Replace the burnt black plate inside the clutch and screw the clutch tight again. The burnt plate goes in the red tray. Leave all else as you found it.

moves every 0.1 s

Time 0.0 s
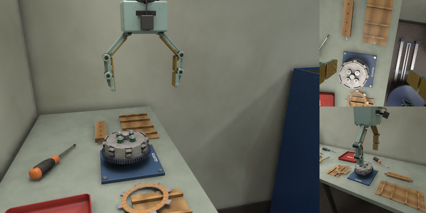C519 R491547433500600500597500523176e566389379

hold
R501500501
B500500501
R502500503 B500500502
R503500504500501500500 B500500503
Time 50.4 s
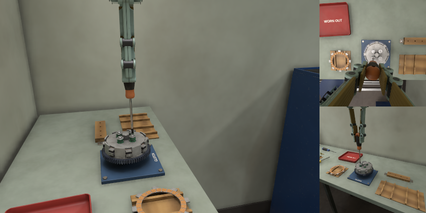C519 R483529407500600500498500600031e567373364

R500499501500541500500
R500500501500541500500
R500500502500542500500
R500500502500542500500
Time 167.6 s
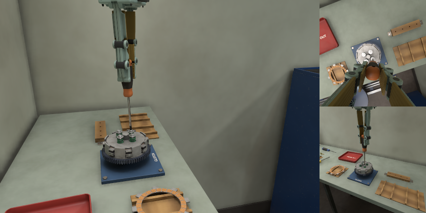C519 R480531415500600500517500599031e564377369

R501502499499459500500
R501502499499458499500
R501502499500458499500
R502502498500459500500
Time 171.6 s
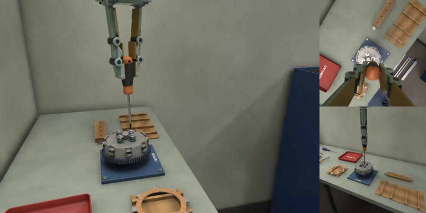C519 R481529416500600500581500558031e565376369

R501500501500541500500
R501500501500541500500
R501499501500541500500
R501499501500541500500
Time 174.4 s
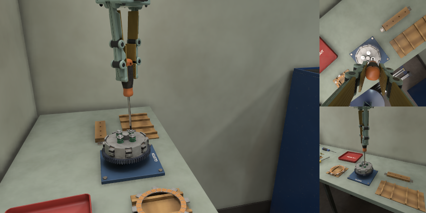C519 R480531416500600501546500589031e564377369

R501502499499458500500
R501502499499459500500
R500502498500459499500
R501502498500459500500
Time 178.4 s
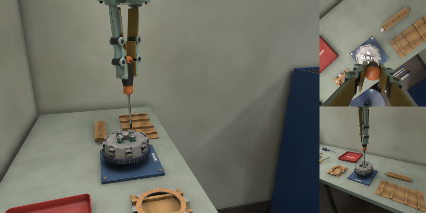C519 R481529416500600500559500581031e565376369

R500499501500542500500
R501500502500542500500
R501500501500541500500
R501500501500541500500
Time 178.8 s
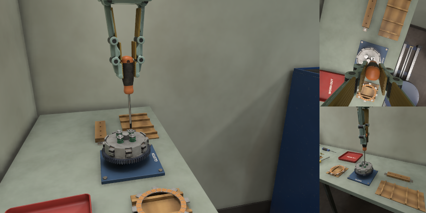C519 R481529416500600500595500530031e565376369

R501499501500541500500
R501500501500541500500
R501500500500541500500
R502500500500541501500
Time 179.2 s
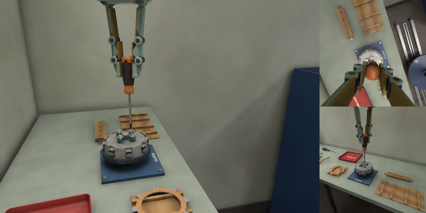C519 R481529417500600500595500469031e565376369

R502499500500541501500
R502501500500534500500
R501504500499520499500
R500505500500508499500
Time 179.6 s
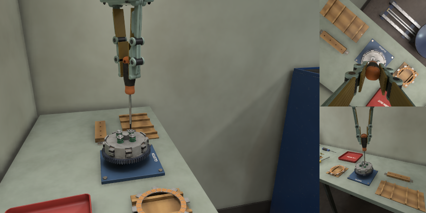C519 R482530417500600500570500429031e565376369

R500504500500503500500
R500503499
hold
hold
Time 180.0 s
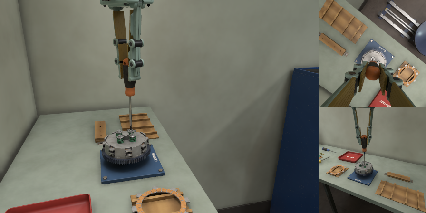C519 R482531417500600500568500426031e565377369

R500502500500483501500
R499502500500466501500
R498502500500459500500
R498502500500459500500
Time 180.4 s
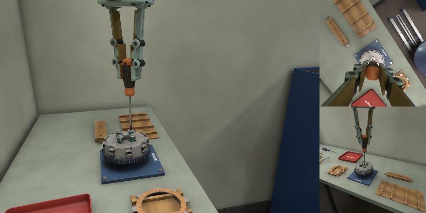C519 R481531417500600500591500459031e564377369

R499502499500459500500
R499502499500459501500
R499502499499459500500
R499502499499459500500
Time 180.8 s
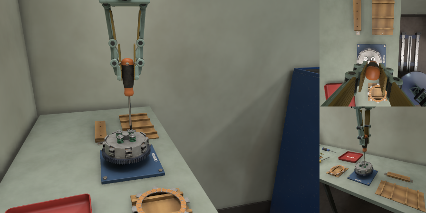C519 R481531416500600501598500518031e564377369

R499502499499459500500
R499502498500459500500
R499502498500459500500
R500502498500459500500
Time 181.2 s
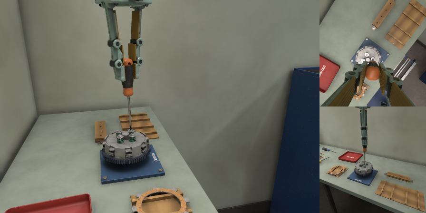C519 R480531416500600501571500571031e564377369

R500502499499459500500
R500502499499459500500
R501502498500459500500
R501502498500459500500
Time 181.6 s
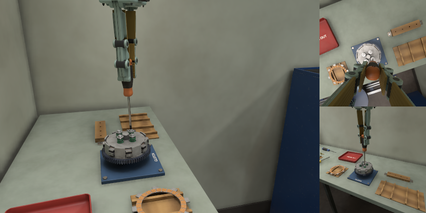C519 R481531415499600500517500599031e564377369

R501502498500459499500
R501502499499459499500
R502502498500459500500
R502502499500459500500
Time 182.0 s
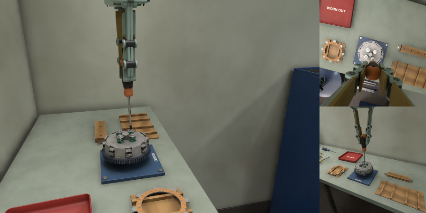C519 R481531415499600500458500591031e565376368

R501502499500458499500
R501502500500458499500
R501502500500459499500
R502502500500459500500
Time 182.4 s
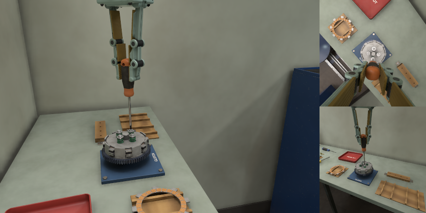C519 R481531415500600500413500550031e565376368

R502502500500459499500
R502502500500459499500
R502502500500459500500
R502502501500459500500
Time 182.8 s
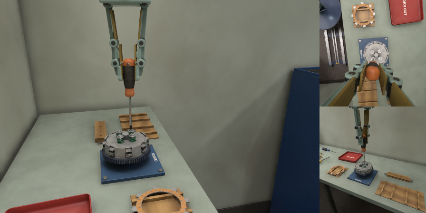C519 R482531415500600500400500499031e565376368

R501502501500459499500
R500502501500459499500
R501502501501459499500
R501500501500470500500
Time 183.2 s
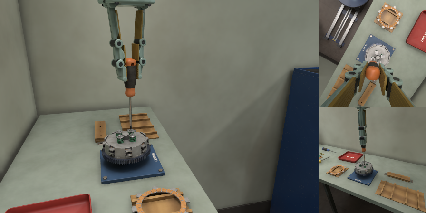C519 R482531415500600500424500436031e565376369

R501496501500489500500
R500494500500510499500
R499495499500528499500
R499499499501538500500
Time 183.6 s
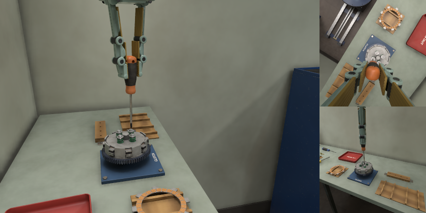C519 R482529415500600500417500444031e566376368

R499500499500541500500
R499499498500541501500
R499500499500540500500
R499500499500541500500
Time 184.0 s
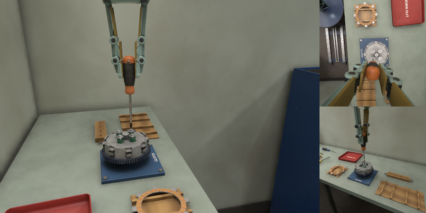C519 R482529415500600500400500502031e566375368

R498500500500541500500
R498500500500541500500
R498500500500541500500
R499500500500541500500
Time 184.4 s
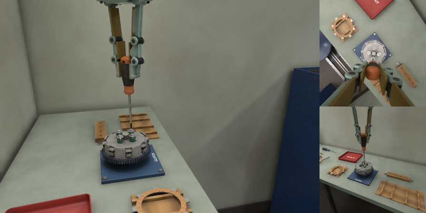C519 R481529415500600500420500560031e565376368

R499500500500541501500
R499500501500541501500
R499499501499541500500
R499499501499541500500
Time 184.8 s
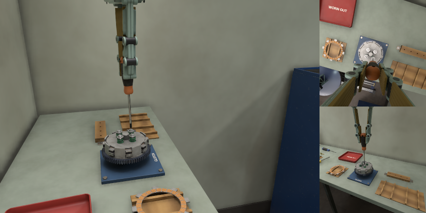C519 R481529415500600500470500595031e565376368

R499500501500541500500
R499500502500542500500
R499500502500541500500
R500500502500541500500
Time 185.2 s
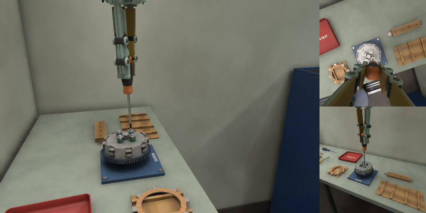C519 R480529415500600500532500595031e565376369

R500499501500541500500
R500499501500541500500
R501500501500541500500
R501500502500541500500
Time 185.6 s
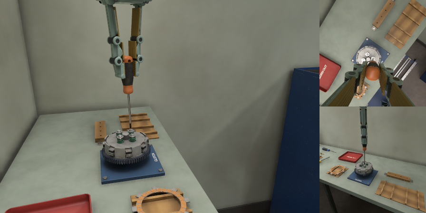C519 R481529416500600500581500559031e565376369

R501500502500542500500
R501499501500542500500
R501500500500541500500
R501500500500541500500
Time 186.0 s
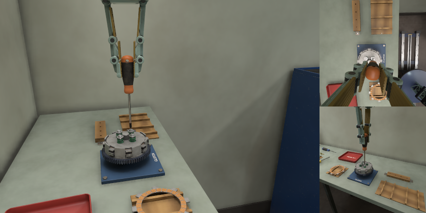C519 R481529416500600500600500499031e565376369

R501500501500541500500
R502499500500541500500
R502499500500541500500
R501501500500534500500
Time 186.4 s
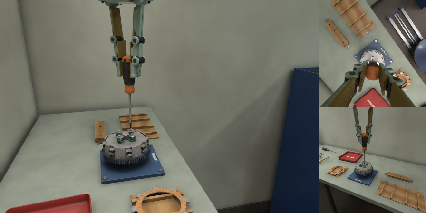C519 R482529417500600500581500441031e565376369

R501504500500520500500
R501505500500508500500
R500505500
R500503500500501500500
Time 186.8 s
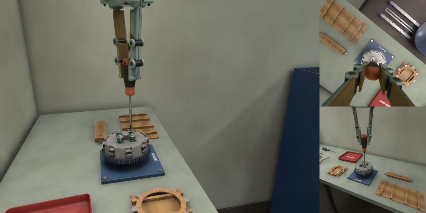C519 R482531417500600500568500427031e565376369

hold
hold
R499502500500482500500
R499502500500465500500
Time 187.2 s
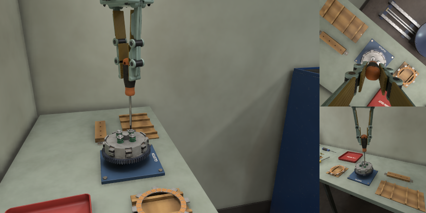C519 R482531417500600500575500434031e565377369

R499502500500459500500
R499502499500459501500
R498502499500458500500
R498502499500458500500
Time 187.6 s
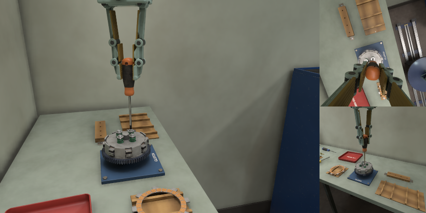C519 R481531417500600500599500489031e564377369

R499502499500458500500
R499502499500459501500
R499502498500458500500
R499502498500458500500
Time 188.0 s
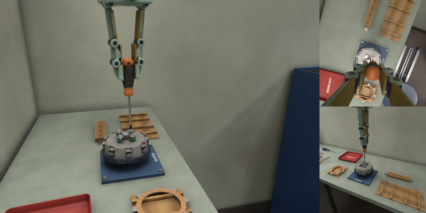C519 R481531416500600500587500549031e564377369

R500502498500458500500
R500502499499459500500
R500502499499459499500
R500502498500458500500
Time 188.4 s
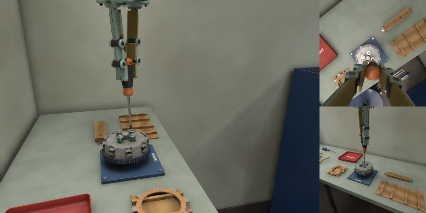C519 R480531416500600500543500590031e564377369

R501502497500458500500
R501502498500458499500
R500502499499459499500
R501502499499459500500
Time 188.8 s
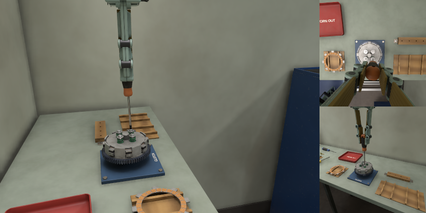C519 R480531415500600500483500599031e564377369

R502502498500458500500
R502502498500458499500
R502502499500458499500
R502502500500458499500
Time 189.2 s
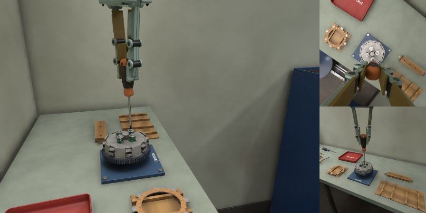C519 R481531415500600500429500570031e565376368

R502502500500459500500
R502502500500459500500
R502502500500458499500
R501502500500461499500
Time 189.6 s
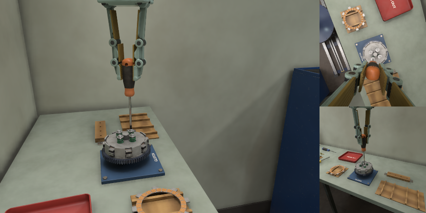C519 R482531415500600500401500516031e565376368

R501502500500476499500
R501502500500491500500
hold
hold
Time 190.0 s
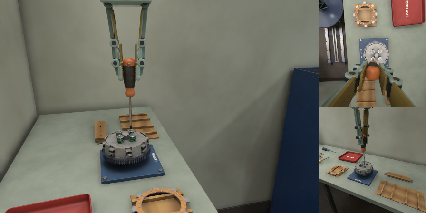C519 R482531415499600500400499494031e565376368

R499496500
R499490501500501499500
R495485501500505500500
R490486502500510500500
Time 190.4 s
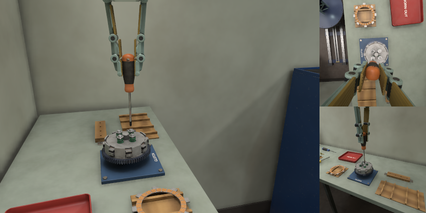C519 R481527415500600500400500497031e566375368

R484492503500519500500
R480498503500528500500
R479500503500534500500
R479499503500537500500
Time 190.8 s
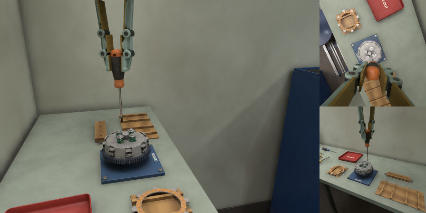C519 R474525416501600500407501535031e562378369

R479500504500538501500
R479501504500538501500
R479500504501538501500
R479500504501538501500
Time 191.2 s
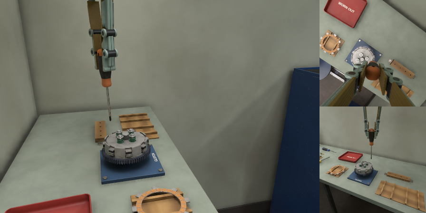C519 R464525418501600499441501581031e555383370

R479500504501539501500
R480500504500539501500
R479500504500538501500
R479500504500538501500
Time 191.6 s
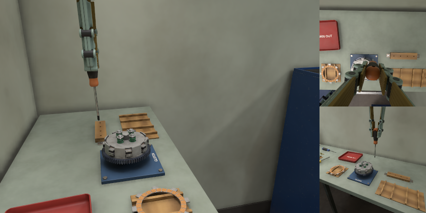C519 R455525420501600500496501600031e550389372

R479500503500538501500
R479500503501538501500
R480500503501538501500
R479501504501539501500
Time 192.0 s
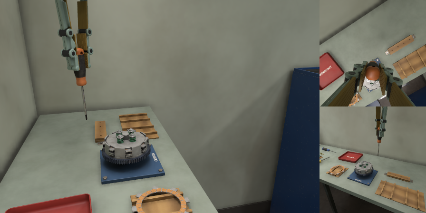C519 R446525421501600500551500586031e544394373

R479500504500539501500
R479500504500539501500
R479500504500538501500
R479500504500538501500
